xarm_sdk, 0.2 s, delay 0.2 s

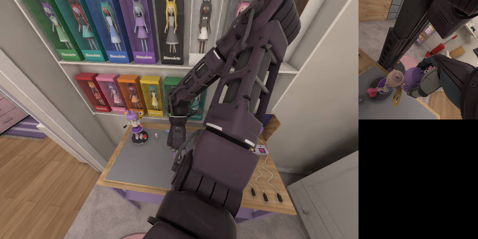R 169 -339 1085, 0 0 -100, -32 95 0, 52, tips 12 7 104, 20 71 106, 5 71 105, -9 36 47, -18 35 42. Base. Head -68 43. Camera 81 -114 1494, 27 -66 -70, -93 -38 -1
arm.set_servo_cartesian([168.9, -338.6, 1085.0, -179.9, -0.1, -161.2])
arm.set_gripper_position(545)
arm.move_thumb(12.3, 7.0, 104.5)
arm.move_index(19.7, 71.4, 105.5)
arm.move_middle(5.1, 71.1, 105.2)
arm.move_ring(-8.8, 35.8, 46.8)
arm.move_little(-18.3, 34.8, 42.4)
base.move(0.0, 0.0, 0.0)
head.move(-67.8, 43.3)

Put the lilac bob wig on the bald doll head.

arm.set_servo_cartesian([155.6, -343.4, 1082.9, -179.6, -0.5, -160.7])
arm.set_gripper_position(391)
arm.move_thumb(13.3, 21.0, 103.5)
arm.move_index(19.0, 65.0, 105.4)
arm.move_middle(5.2, 62.6, 104.0)
arm.move_ring(-9.0, 36.0, 46.5)
arm.move_little(-18.0, 34.8, 42.4)
base.move(0.2, 0.0, 0.0)
